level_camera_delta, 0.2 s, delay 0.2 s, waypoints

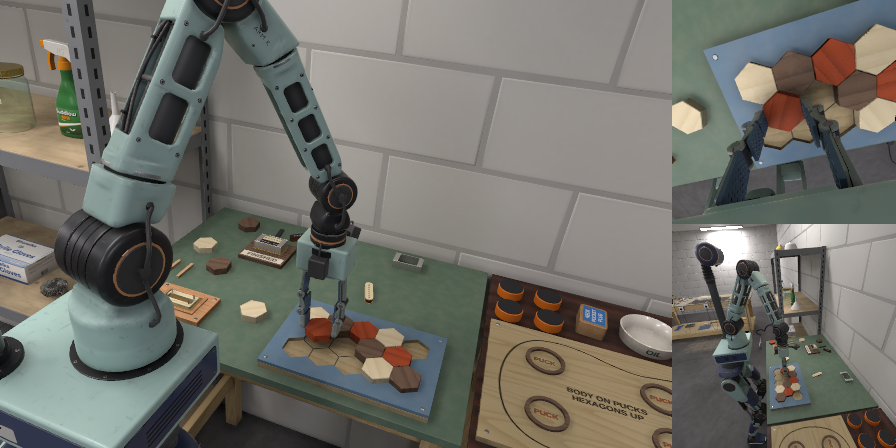R 19 609 749, -1 100 0, 94 1 -34, 51. Base. Camera 657, 4 47 88, 100 -8 0

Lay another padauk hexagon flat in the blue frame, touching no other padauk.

R500511500500500500490 B500500500
